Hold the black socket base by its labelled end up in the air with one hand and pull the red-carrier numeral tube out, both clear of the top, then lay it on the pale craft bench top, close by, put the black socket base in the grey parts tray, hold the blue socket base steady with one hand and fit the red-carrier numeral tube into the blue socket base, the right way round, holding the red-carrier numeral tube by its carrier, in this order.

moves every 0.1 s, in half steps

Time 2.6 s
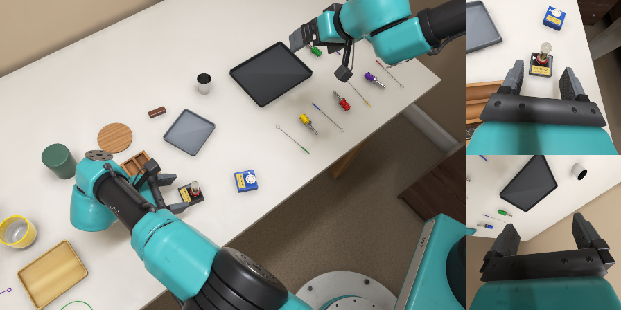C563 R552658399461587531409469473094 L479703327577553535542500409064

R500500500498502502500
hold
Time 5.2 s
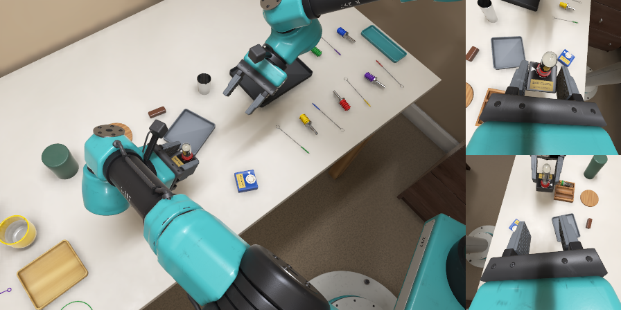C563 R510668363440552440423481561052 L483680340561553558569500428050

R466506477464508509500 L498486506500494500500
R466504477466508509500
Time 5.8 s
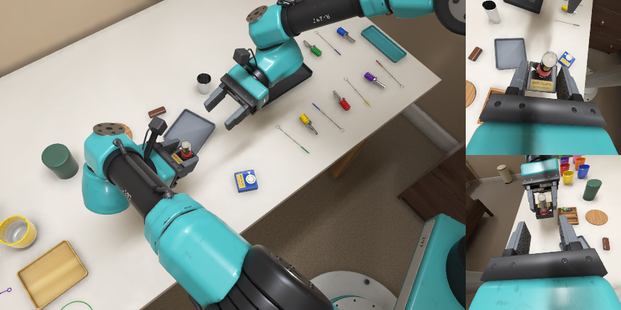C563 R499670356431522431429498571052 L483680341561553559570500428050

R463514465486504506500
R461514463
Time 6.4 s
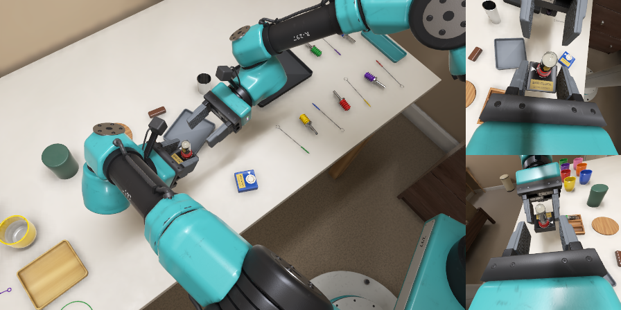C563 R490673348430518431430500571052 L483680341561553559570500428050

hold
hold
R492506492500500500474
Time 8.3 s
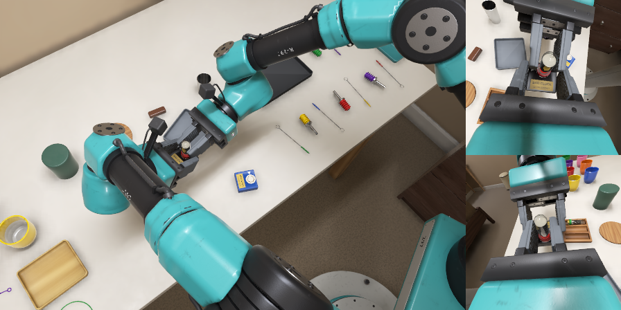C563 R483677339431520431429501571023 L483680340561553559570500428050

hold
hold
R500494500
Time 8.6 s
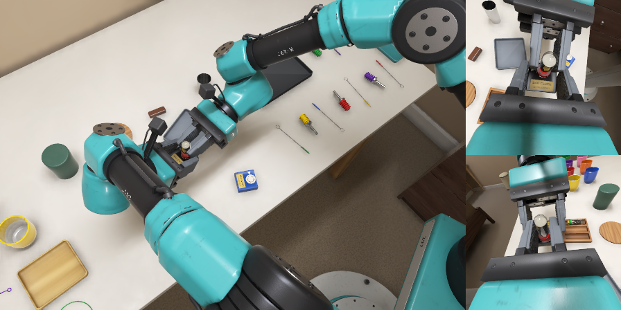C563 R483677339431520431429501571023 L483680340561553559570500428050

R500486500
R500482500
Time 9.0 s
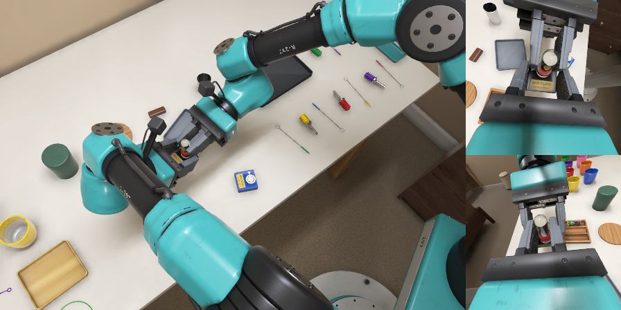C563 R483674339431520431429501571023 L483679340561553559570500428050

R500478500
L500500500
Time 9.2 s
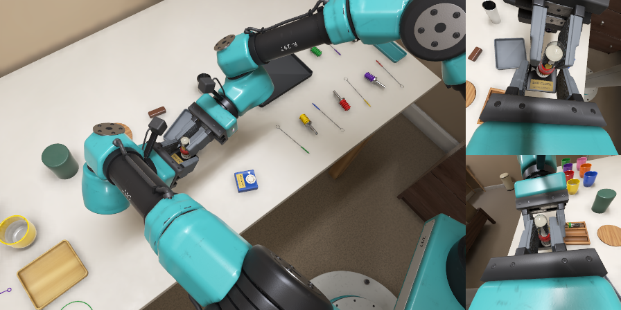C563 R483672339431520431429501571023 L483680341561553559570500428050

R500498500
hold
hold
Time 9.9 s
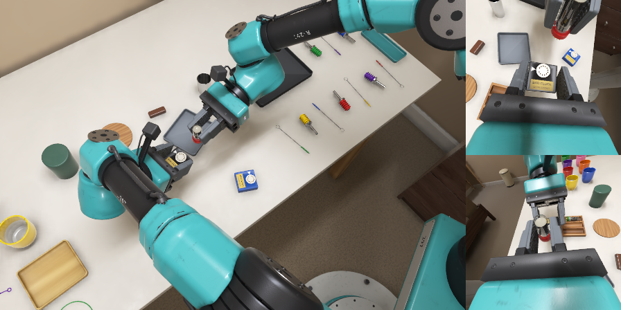C563 R490670346432524431429500570023 L480685342558553562573500432050

R522518518522494486500 L507552564498480502500
R516528510526494482500 L511556570498478502500
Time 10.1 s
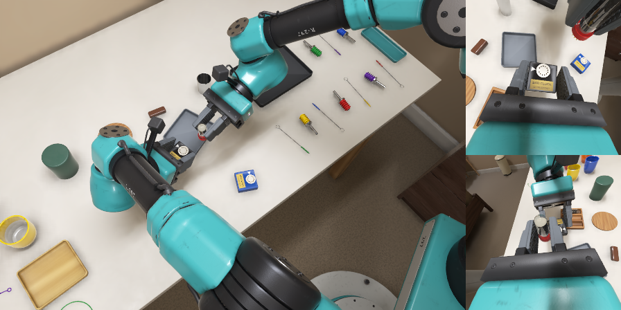C563 R492673348435534432427498568023 L481690349553554565578499437050

R514532508530494481500 L513554572498480502500
R514532508530492481500 L513548566500482502500
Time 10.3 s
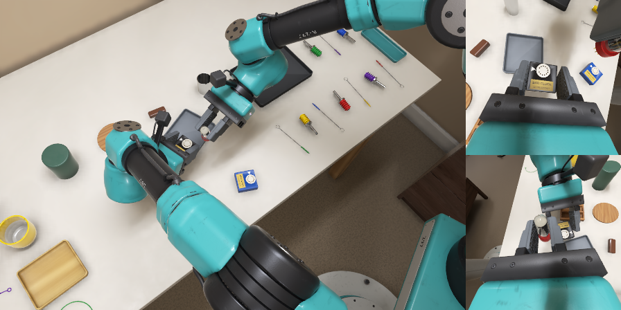C563 R494676349440546435425495566023 L482696357548555568582499443050

R512534508530492481500 L509540552500484500500
R512534508530494481500 L505528538500488500500
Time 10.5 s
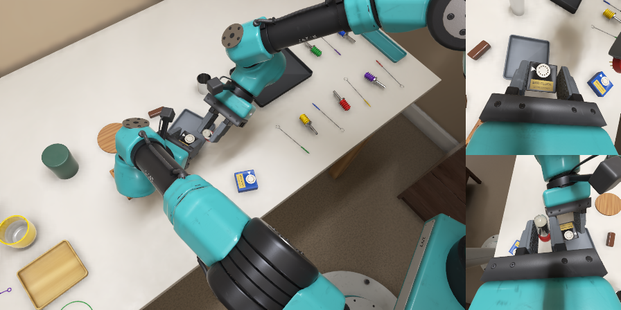C563 R495680350446557439422494563023 L483700362545555571585499447050

R514532508532494479500 L502514520
R514532510532492479500 L502506506
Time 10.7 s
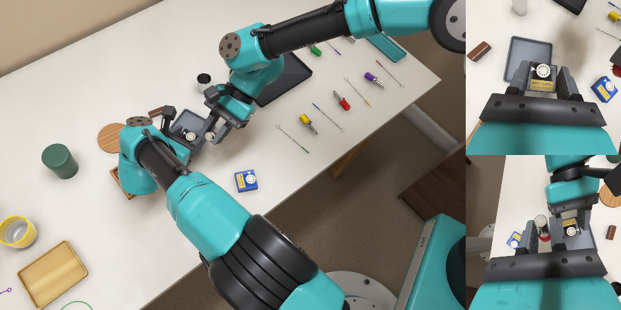C563 R497684351452568445420493560023 L483701363543555571586499449050

R514530510530492481500
R514532510530494481500
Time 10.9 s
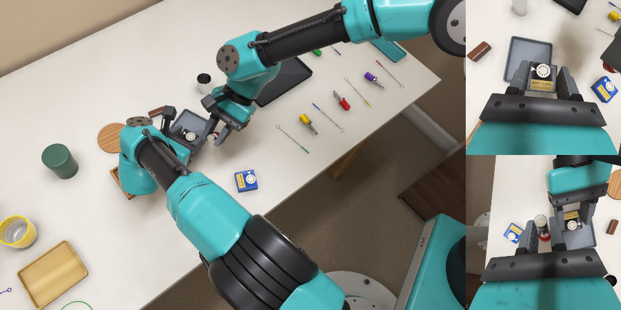C563 R498687352459577452418492557023 L483701363543555572586499449050

R514530508530494481500
R514530510530492481500
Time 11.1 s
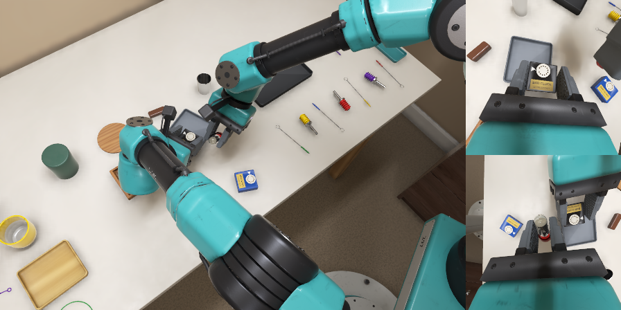C563 R500690353466585460416492554023 L483701363543555572586499449050

R516532510530492481500
R516532510532494481500
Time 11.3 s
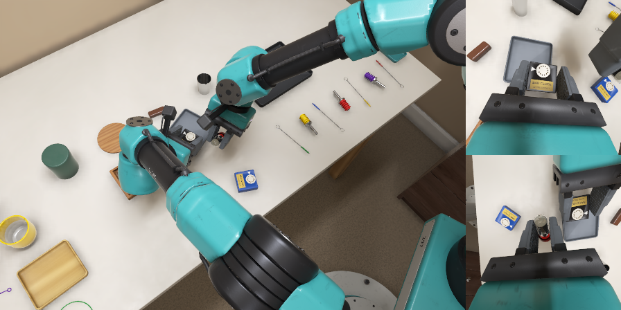C563 R501693354472590466414492551023 L483701363543555572586499449050

R516530510532494481500
R514530510530492481500
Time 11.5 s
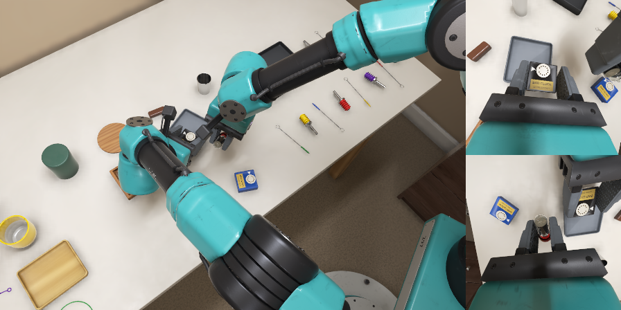C563 R503697356481596480412492547023 L483701363543555572586499449050

R516530512530492479500
R516530512530494479500
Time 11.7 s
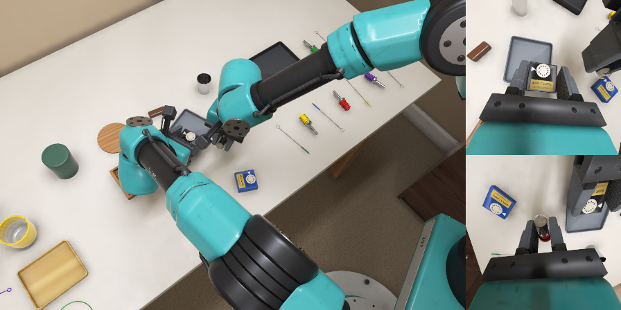C563 R505700358489599490410494543023 L483701363543555572586499449050

R516530510530494481500
R514530512530494481500
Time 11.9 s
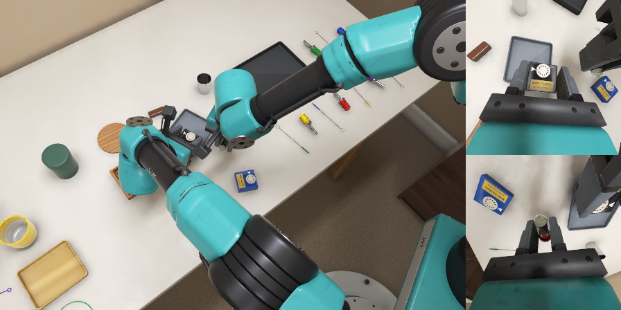C563 R506703359496600501409496541023 L483701363543555572586499449050

R514526512530492483500
R512524510528492484500
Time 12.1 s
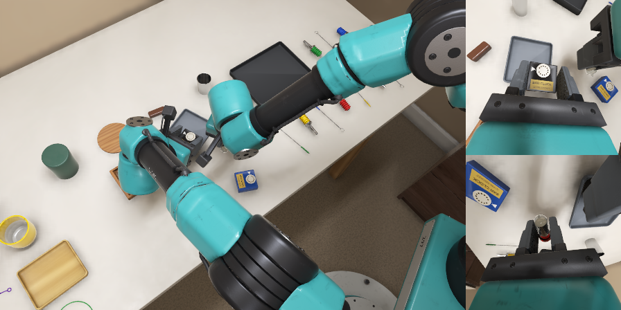C563 R508706360503599512407498538023 L483701363543555572586499449050

R510526508522496486500
R508528506514498490500
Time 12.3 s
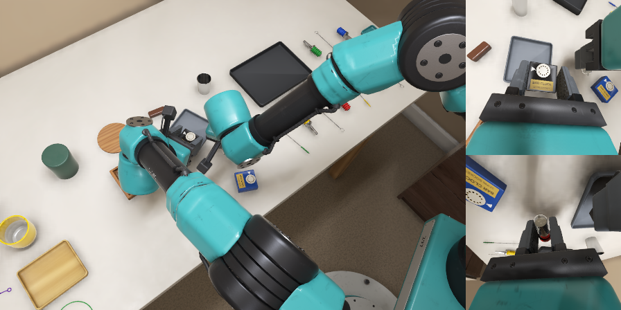C563 R509709361507598520407499536023 L483701363543555572586499449050

R506532502508498494500
R502532500
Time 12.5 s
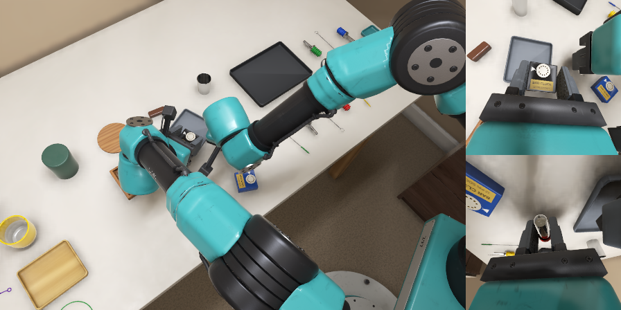C563 R509712361509597522407500536023 L483701363543555572586499449050

R500526500
R500518502
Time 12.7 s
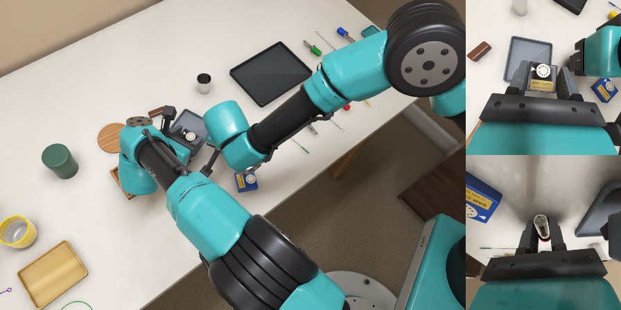C563 R509715361509597522407500536023 L483701363543555572586499449050

R500514500
R500512500
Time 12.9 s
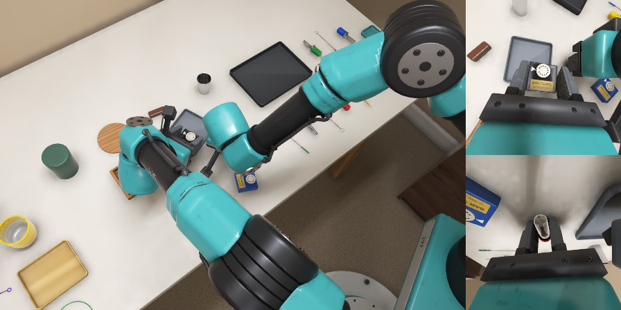C563 R509716361509597522407500536023 L483701363543555572586499449050

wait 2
R500504500
R500502500500500500521
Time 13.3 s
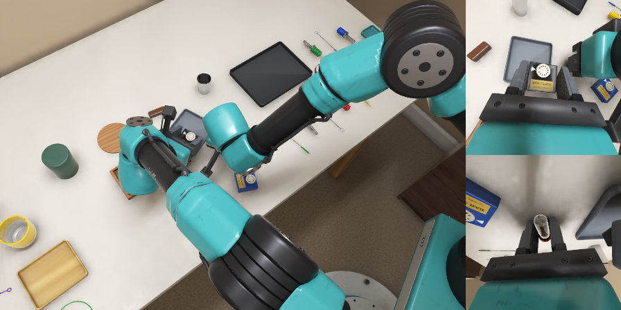C563 R509716361509597523407500536023 L483701363543555572586499449050

hold
hold
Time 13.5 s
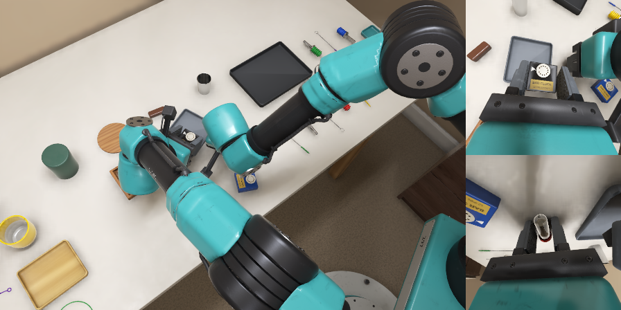C563 R509716361509597523407500536033 L483701363543555572586499449050

hold
hold
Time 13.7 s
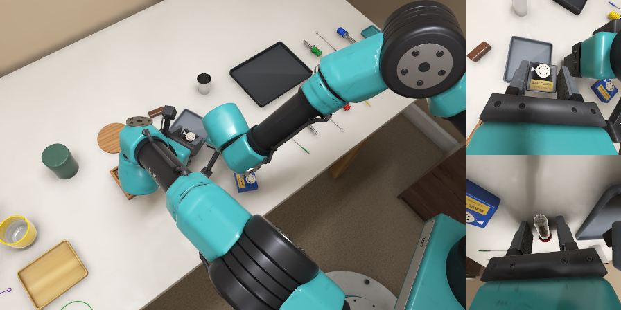C563 R509716361509597523407500536044 L483701363543555572586499449050

hold
R500496500 L500502506
R500474500 L500510528
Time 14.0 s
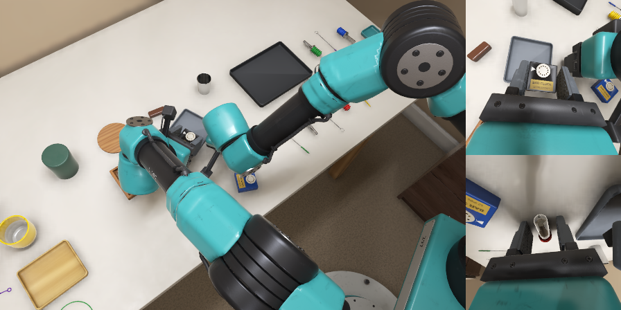C563 R509716361509597523407500536044 L483701364543555572586499449050

R500452500 L501518550
R500444500 L503522556
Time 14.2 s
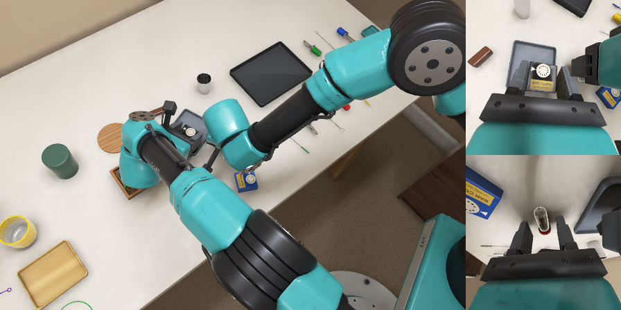C563 R509711361508597523407500536044 L483703369544555571586499448050

R498450498 L503522548502500500500
R498468498 L501522532
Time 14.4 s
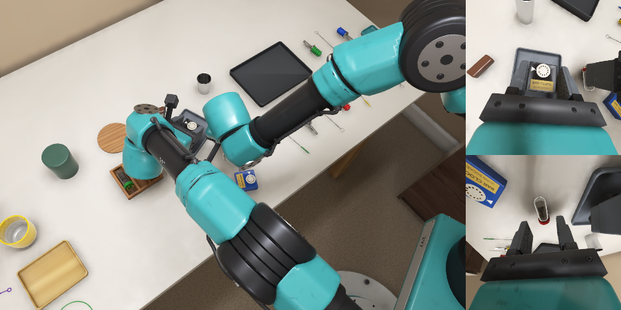C563 R509707361508597523407500536044 L484705373544555571586499448050

L500522516
L498520506
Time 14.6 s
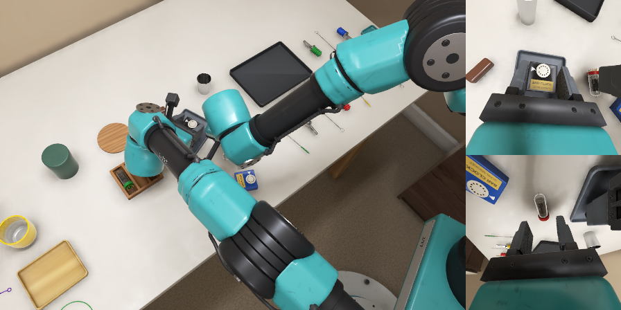C563 R509704361509597523407500536044 L484708376544554572586500448050

L500520500
L500512498
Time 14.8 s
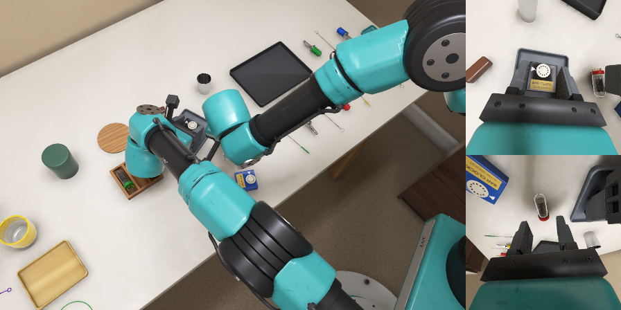C563 R509704361509597523407500536044 L483710377544554572586500448050

L500506498500498498510
L500506500498500500507
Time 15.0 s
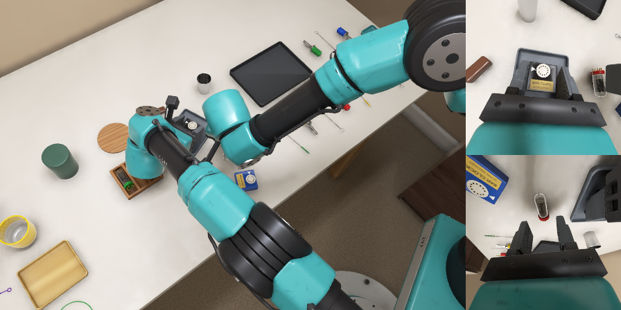C563 R509704361509597523407500536044 L483710377544553573586500449050

L500506500498500500500
hold
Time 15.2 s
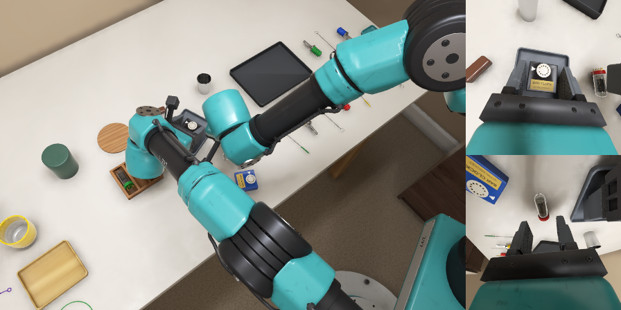C563 R509704361509597523407500536044 L483710377544554572586500449057

L500498498
L498480494
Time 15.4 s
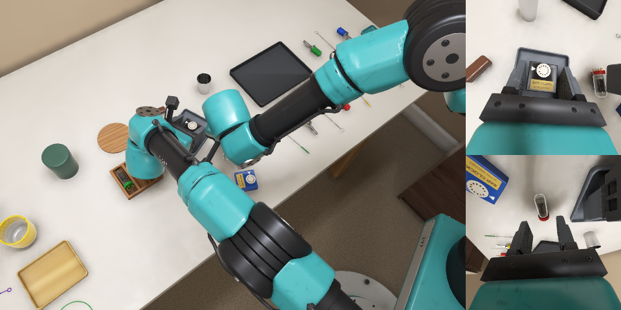C563 R509704361509597523407500536044 L483710377544554572586499449057

L492456488
L486442478
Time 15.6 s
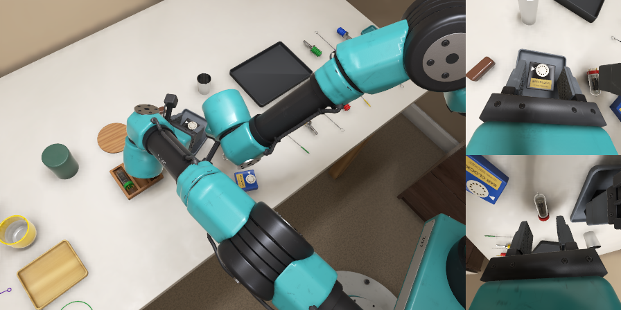C563 R509704361509597523407500536044 L483706375543554572586499449057

L482440472
L482448472
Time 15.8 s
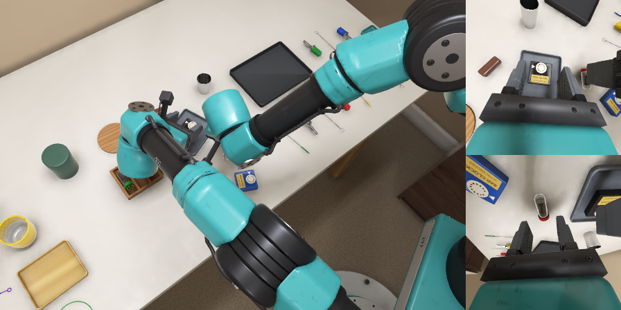C563 R509704361509597523407500536044 L481699372543554572586499449057

L486462478
L492480488
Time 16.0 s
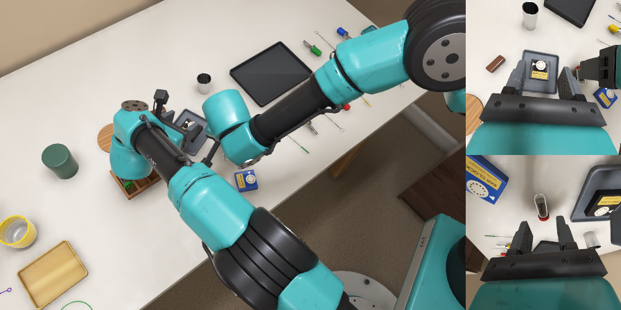C563 R509704361509597523407500536044 L479695370543554572586499449057

hold
hold
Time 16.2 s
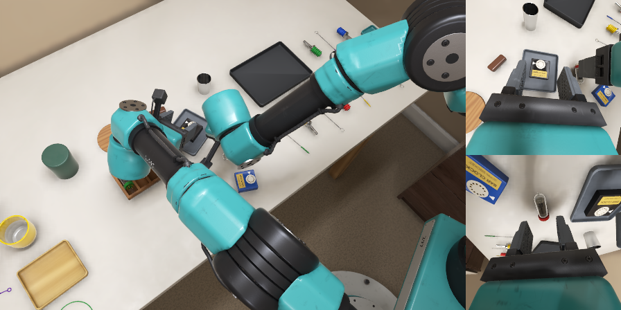C563 R509704361509597523407500536044 L479694369544554572586499449057

R500524502500500500490
R502546502
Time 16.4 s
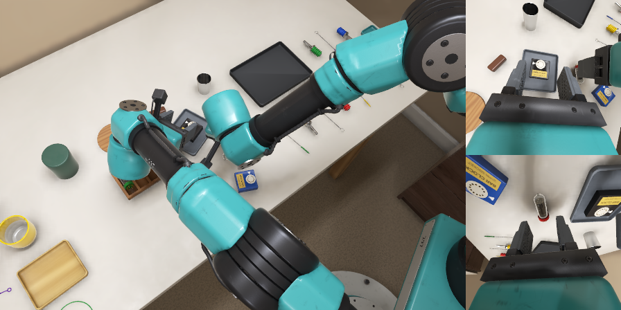C563 R509706361508597523407500536040 L479694369544554572586499449057

R502550502
R500536500
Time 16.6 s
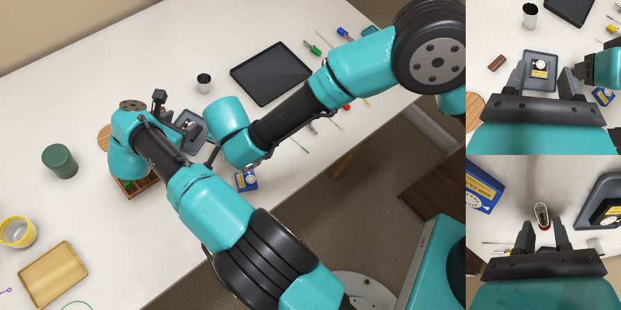C563 R509712361509597523407500536034 L479694369544554572586499449057

R500528500
R500522500
